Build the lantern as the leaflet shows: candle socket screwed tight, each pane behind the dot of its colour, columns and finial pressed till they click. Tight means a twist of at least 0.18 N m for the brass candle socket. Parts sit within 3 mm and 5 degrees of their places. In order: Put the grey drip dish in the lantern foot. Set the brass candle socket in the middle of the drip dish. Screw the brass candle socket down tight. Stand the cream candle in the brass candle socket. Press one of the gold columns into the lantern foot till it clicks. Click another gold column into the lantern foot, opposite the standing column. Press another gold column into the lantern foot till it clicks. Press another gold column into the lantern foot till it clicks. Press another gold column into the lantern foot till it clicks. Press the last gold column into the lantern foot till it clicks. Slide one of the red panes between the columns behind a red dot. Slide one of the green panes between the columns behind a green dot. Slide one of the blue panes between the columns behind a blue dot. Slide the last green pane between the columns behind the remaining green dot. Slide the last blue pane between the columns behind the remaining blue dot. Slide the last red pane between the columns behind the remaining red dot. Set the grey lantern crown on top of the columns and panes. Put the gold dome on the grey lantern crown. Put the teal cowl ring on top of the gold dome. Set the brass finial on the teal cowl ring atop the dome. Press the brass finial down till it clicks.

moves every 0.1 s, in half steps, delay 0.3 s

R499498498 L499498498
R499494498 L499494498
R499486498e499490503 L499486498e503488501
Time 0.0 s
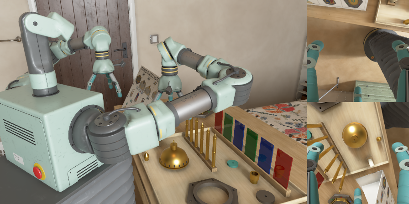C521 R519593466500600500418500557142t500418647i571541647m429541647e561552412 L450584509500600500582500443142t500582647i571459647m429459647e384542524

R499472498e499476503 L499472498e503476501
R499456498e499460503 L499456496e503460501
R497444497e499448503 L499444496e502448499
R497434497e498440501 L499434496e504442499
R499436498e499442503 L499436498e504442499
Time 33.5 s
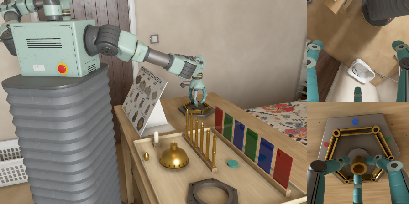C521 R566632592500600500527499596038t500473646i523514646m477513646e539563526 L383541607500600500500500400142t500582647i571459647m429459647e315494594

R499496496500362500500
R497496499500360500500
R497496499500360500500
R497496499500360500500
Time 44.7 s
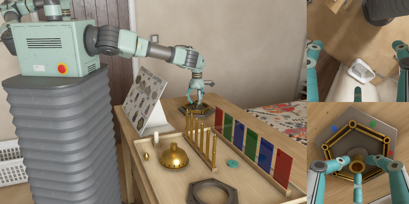C521 R565632592500600500438500421039t500473646i524514646m476514647e543552527 L383541607500600500500500400142t500582647i571459647m429459647e315494594

R497496499500356500500
R497496499500356500500
R497496499500356500500
R497496499500356500500
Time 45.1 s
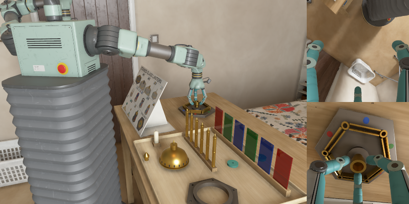C521 R565632592500600500517500401039t500473646i524514646m476514647e543551528 L383541607500600500500500400142t500582647i571459647m429459647e315494594

R499496496500356500500
R497496497500356500500
R497496497500356500500
R497496499500356500500
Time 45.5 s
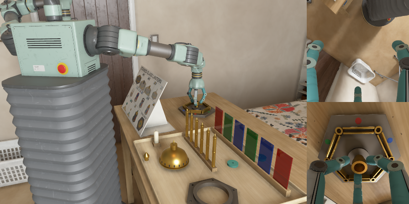C521 R565632592500600499584500445039t500473646i524514646m476514647e543549529 L383541607500600500500500400142t500582647i571459647m429459647e315494594

R497494499500362500500
R497496499500400500500
hold
R497496499
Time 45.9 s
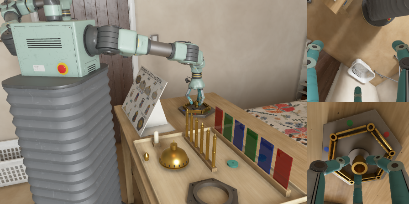C521 R565632592501600499597500525039t500473646i524514646m476514647e543548529 L383541607500600500500500400142t500582647i571459647m429459647e315494594

Rt500503500i497498500m504498499
Rt500504500i492495500m505497499
Rm505497500
Rt500504500i496498500m504498500
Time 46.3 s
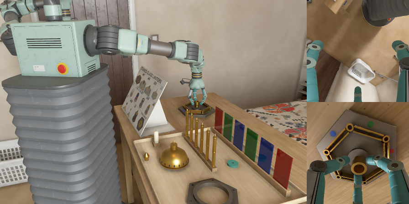C521 R565632592501600500583500555039t500473646i524514646m476514647e544547529 L383541607500600500500500400142t500582647i571459647m429459647e315494594

Rt500504501i501500500m500501500
Rt500504500
Rt500501499i495497498m505497498
Rt500505497i488493495m512493495
